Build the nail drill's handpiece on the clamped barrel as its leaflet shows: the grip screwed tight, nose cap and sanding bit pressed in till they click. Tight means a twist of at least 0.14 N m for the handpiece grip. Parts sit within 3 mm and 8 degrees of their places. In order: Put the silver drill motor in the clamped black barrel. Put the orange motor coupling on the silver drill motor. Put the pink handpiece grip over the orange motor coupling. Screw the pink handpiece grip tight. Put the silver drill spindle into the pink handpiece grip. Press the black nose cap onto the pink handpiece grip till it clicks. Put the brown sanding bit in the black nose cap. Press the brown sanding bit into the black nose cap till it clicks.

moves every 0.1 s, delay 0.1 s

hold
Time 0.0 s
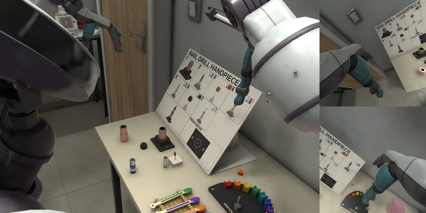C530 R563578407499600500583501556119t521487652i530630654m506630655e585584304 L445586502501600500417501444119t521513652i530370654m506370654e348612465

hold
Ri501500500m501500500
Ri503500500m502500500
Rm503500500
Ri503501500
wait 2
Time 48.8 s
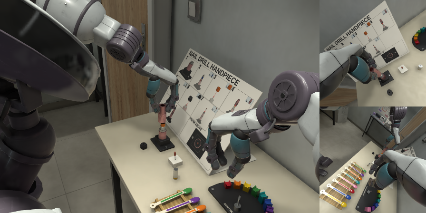C530 R539607371500600500444500583017t521539653i534577655m509577654e581567242 L504616452500600499409499459015t522460653i534424654m509425655e376515458

hold
hold
hold
hold
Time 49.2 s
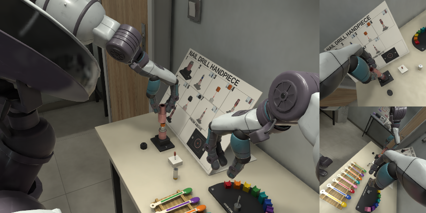C530 R539607371500600500444500583017t521539653i534577655m509577654e581567242 L504616452500600499409500460016t522461653i533424655m509425655e375516458

L501502500
L502504499
L502505500
L501505500
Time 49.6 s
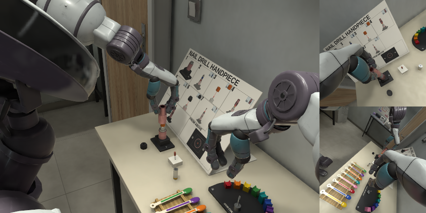C530 R539607371500600500444500583017t521539653i534577655m509577654e581567242 L505617452500600499409499460016t522461653i533424655m509425655e376516458

L500507500
L499510500
L500513500
L500513500
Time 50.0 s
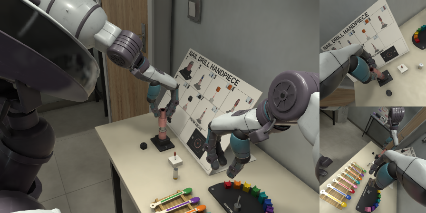C530 R539607371500600500444500583017t521539653i534577655m509577654e581567242 L505621452500600499409500460016t522461653i533424655m509425655e377517460

L500510500
L500507500
L500504500
Lt501489497
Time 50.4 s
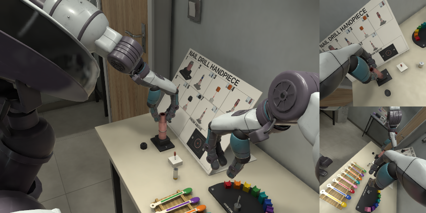C530 R539607371500600500444500583017t521539653i534577655m509577654e581567242 L505625452500600499409500460016t522461653i533424655m509425655e379519462

Li499505498m500506497
Lt501489497m500507497
L500500500500501500500t501488497i499506498e502496497
L500500500500509500500t501487496e502488492
L499500499500518500500t501485496i499507498m499508497
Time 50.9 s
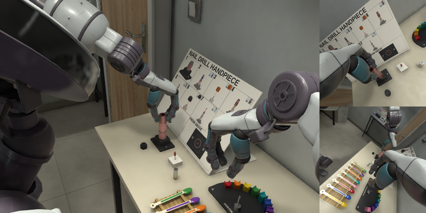C530 R539607371500600500444500583017t521539653i534577655m509577654e581567242 L505625452500600499408500460016t522461653i533424654m509425655e379519462

L499500500500522500500
L500500500500523499500t501483495i499509497m499510496e489518509
L501500500499524499500e481546523
L501500499499525500500t500486496i499507498m500508497e478569532
